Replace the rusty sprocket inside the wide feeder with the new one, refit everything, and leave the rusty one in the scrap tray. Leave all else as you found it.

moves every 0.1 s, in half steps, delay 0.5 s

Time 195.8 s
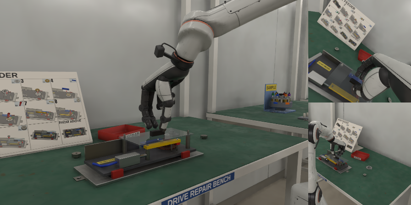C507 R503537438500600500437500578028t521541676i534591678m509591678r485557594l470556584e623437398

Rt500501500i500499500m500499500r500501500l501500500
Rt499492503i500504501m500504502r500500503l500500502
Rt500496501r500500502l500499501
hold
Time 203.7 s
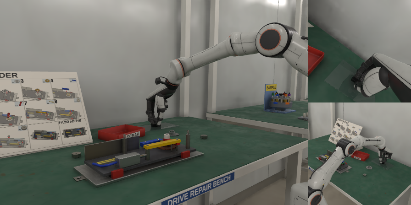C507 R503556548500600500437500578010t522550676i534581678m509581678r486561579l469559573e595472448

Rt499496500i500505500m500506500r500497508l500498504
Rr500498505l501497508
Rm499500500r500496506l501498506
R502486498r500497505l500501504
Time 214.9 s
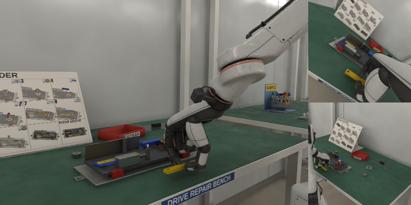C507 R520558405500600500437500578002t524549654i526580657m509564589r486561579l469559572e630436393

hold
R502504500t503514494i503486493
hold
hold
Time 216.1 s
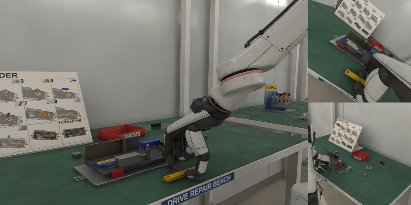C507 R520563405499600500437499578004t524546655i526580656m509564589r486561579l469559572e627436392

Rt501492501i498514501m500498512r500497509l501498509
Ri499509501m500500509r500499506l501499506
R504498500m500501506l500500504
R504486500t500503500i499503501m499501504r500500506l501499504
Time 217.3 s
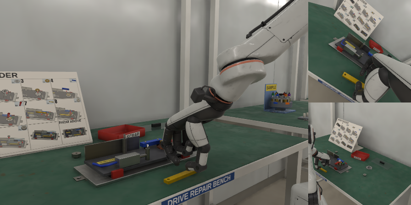C507 R520555405499600500437499578002t525551651i526586653m509562601r486558590l470556581e632435393

R457476579
R453488588
R453496590
R453500590
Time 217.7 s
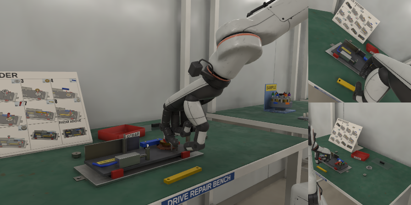C507 R517542410499600500437499578012t525543654i525590656m509562604r486557593l469555584e636435394

R455502588
R461506577
R470514557
R487522528
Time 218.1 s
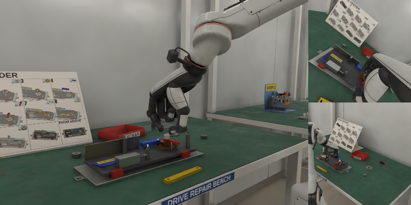C507 R507539428501600499437501578013t524542655i525591656m509562606r486557594l469555584e627436396

R496518508
R502510500
hold
hold
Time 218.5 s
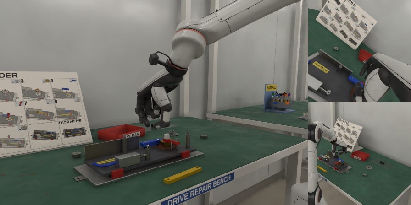C507 R498541445501600499437501578013t524542655i525591656m509562606r486557594l469555585e617439401

hold
R502512500
R502526500
R502538500
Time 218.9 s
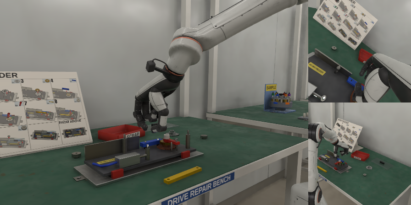C507 R497544446500600500437500578013t524542655i525591656m509562606r486557594l469555585e615439401

R504542500
R504536500
R502520500
R502506500
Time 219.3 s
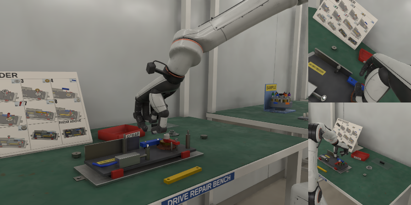C507 R497547446500600500437500578013t524542655i525591656m509562606r486557594l469555585e614440401

hold
hold
Rt500504500i500498500
Rt500506500i501495500
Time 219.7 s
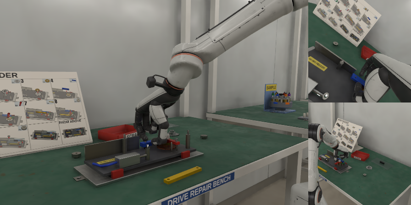C507 R498554446500600500437500578013t524542655i525591656m509562606r486557594l469555585e611441402

R502500500
Ri501495500
Rt500497500i500495500
Ri500495500
Ri500495500
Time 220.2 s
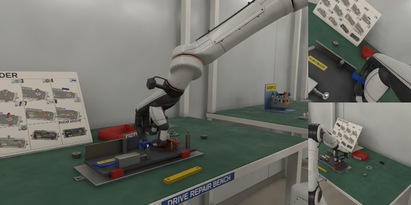C507 R498554446500600500437500578009t525545655i525589656m509562606r486557594l469555585e611441402

Rt500504499i500498499m500500499r500500499l501500499
Rt501509497i501495496m500500496r500500496l501501496
Rt501512496i502492495m500499495
R502496498m500500495r500500496l501501496
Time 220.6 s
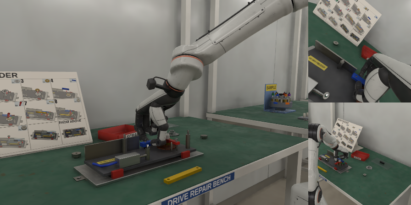C507 R498554446500600500437500578006t524545655i525583657m509562606r486557594l469555585e611441402

R502492500t501510497i502491496m500500495r500500496l501501497
R502488500m500500495r500500496l501501497
R502480500m500500496r500501496l500501497
R500472500t501509496m500500496r500501496l500500497
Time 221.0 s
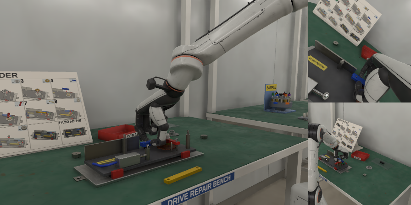C507 R498555446500600500437500578003t525547654i526582656m509561602r486557591l470556581e611441402

R500462500m500500496r499501496l500501497
R498454500m500500496r499501496l500501497
R482446503
R462448505m500501497r500501497l500501498
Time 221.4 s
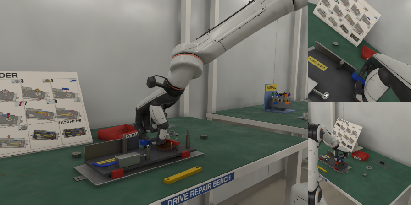C507 R498552446500600500437500578002t525548654i526582656m509561596r486557586l470557577e612440402

R430466510
R406488513m500502498r500502498
R400502513
R402506515
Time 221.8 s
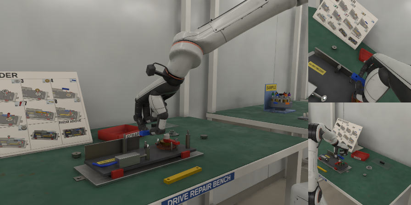C507 R496543446499600500437499578002t525548654i526582656m509561591r486558582l469559574e614440401

R410522515
R426546510
R454564506
R478570503
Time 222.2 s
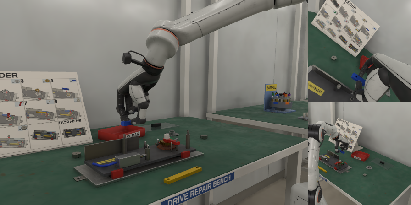C507 R477539449501600500437501578003t525548654i526582656m509563589r486560580l469559572e599447404

R494558502
R502536502
R504516500
hold
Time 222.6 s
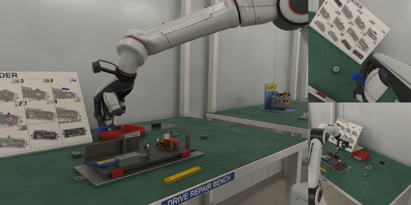C507 R462546451502600500437501578003t525548654i526582656m509564589r486560579l469559572e586457407

hold
hold
hold
R502504500
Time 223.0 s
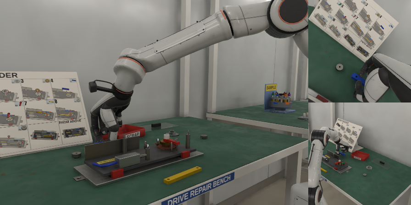C507 R460558452500600500437500578003t525548654i526582656m509564589r486560579l469559572e581461408

R502512500
R504520500
R502520500
R502514500
R502508500
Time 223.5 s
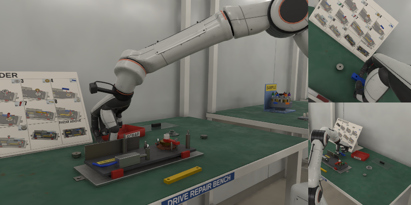C507 R460558452500600500437500578003t525548654i526582656m509564589r486560579l469559572e581461408

R502504500
hold
hold
Rt501505498i500496498
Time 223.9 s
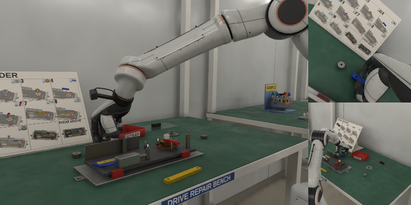C507 R460562452500600500437500578003t525548654i526582656m509564589r486560579l469559572e580462408

Rt500501500i500499500
Rt500499500i500501500
Rt500498500i500502500
Ri500503500
Rt500498500i500503501
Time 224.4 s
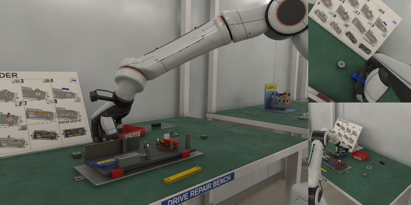C507 R460563452500600500437500578004t525548654i526582656m509564589r486560579l469559572e580462408

Rt500494501i499508501m500499506r500500504l501498503
Rt500493501i498509501m500499508r500498505l501496505
Ri498510501m500499508r500498510l501497508
Rt500496500i498507501m499500509l500499505
R502494498m499500508l500500503
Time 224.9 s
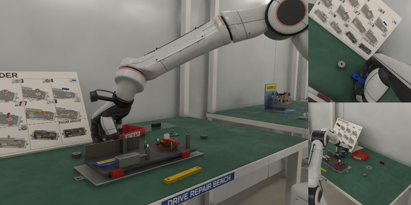C507 R460563452500600500437500578007t525546654i526584655m509564589r486560579l469559572e580462408

R502482498m500500506r500500503l500500502
R502468500t500503500m500500503r500499504l501499504
R502456500t500508499i500496499m500499500r500499502l501500503
R502450500t500504500i500498500m500500501r500499502l501500502
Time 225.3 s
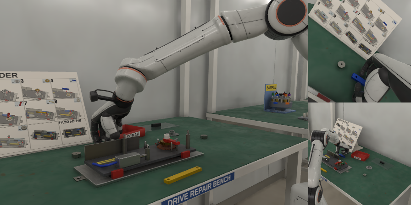C507 R460563452500600500437500578017t525540654i525593656m509562599r486558589l470556580e580462408

R504446500t499500500i500499499
R510438498500494500500t500502499i501496498m500500498r500500498l500500498
R520424497500486500500t501507498i502492497m500500495r500500496l501500496
R534434495500476500500t501508497i501491497r500500496
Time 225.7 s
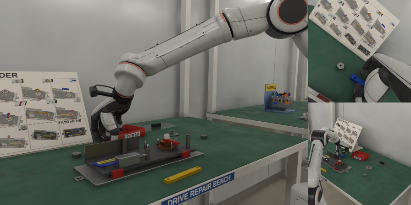C507 R460557452500600500437500578016t524541654i524595656m509562604r486557593l470555584e581461408

R544462493500468500500t500496502i499502502m500500503r500500503l500500503
R548486492498464500500t499494502i499504503m500500503r500500503l500500503
R548496494498462500500m500500503
R548498494498462500500m500500502r500500501l500500501
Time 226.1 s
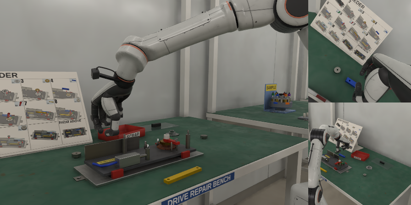C507 R462544452499600501434499575010t525545653i525590654m509562602r486557591l470555582e587456407

R550500494498462500500
R550498494498462500500
R550498494498462500500
R548498494498462500500
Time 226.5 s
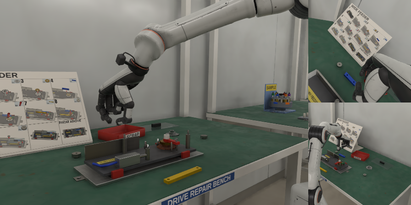C507 R471539450499600501416499554012t524543654i525591656m509561604r486557593l470555584e598448407

R550500492498462498500
R550500492498464498500
R550500494498462500500
R548500494496462500500
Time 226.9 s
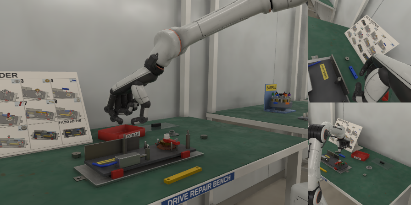C507 R480539449499600501405499531013t524542654i525591657m509561605r486557594l470555585e606444408

R548500492496462498500
R550500492498462498500
R550500494498462498500
R548502494498464498500
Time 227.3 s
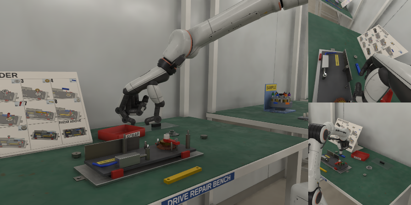C507 R492539447499600502400499499013t524542654i525591657m509561605r486557594l470555585e614441409

R546506494498466498500
R536514495498474498500
R518524497498486496500
R508524498
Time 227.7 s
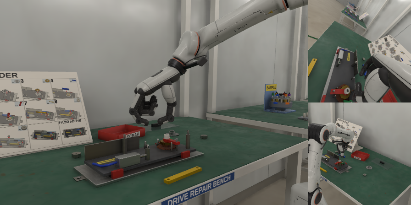C507 R502539446499600501405499470013t524542654i525591657m509561605r486557594l470555585e617440410

R504512500
hold
hold
hold
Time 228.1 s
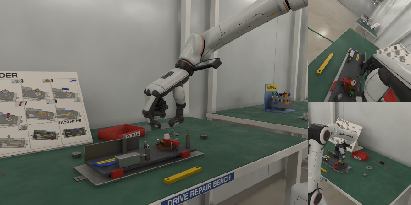C507 R509542445499600501412499453013t524542654i525591657m509561605r486557594l470555585e617440411

R502504498500498500500
R504512496
R504518496
R502520498
R502516500
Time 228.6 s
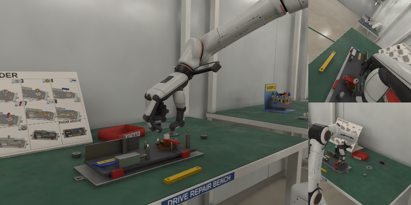C507 R510543445500600500412500452013t524542654i525591657m509561605r486557594l470555585e616441412

R502510500
hold
hold
hold
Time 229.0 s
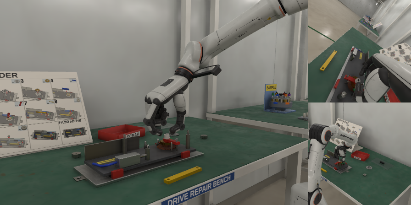C507 R510547444500600500413500452013t524542654i525591657m509561605r486557594l470555585e615441413

hold
Rt500503500i500497500
Rt500506500i500495500
hold
Ri500495500
Rt500497500i500495500
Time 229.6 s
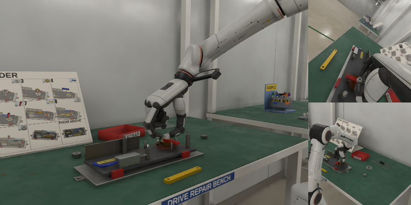C507 R510549444500600500413500452013t524542654i525591657m509561605r486557594l470555585e615441413

Ri501495500
R502500498i501494500
Ri501494500
Rt500502500i500499499
Rt501504499i500498498m500501499r500501499l500500499
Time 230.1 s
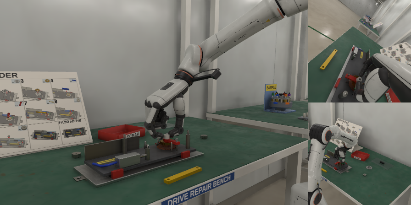C507 R510549444500600500413500452005t524547655i525586657m509561605r486557594l470555585e615441413

Rt501506498i501496497m500500495r500500496l501500496
Rl501501496
R502496500t501505499m500500495r500500496l501501496
R502492500t500505499m500500495r499500496l501501496
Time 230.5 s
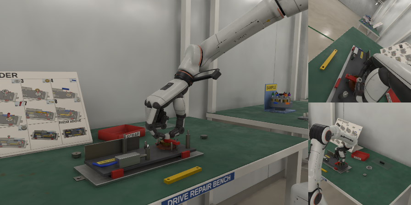C507 R510549444500600500412500452006t524544654i526581657m509561605r486557594l470555585e615441413

R502486500r499500496
R502480500i500495498m500500496r500501496l500501497
R504472500m500500496r500501496l500501497
R516462505
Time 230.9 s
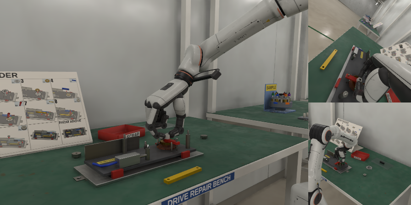C507 R510549444500600500413500452004t524546654i526581656m509561601r486557590l470556581e615441413

R532458513m500500496r500501496l500501497
R561472526
R587490537m500501497r499501497l500501498
R600498545m500502498r499502498l500501498
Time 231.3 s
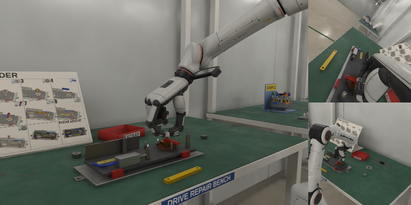C507 R510546444500600500413500452004t524546654i526581657m509562595r486557585l470557577e616441412

R602500545
R600502545
R597508543r500502499
R587532537
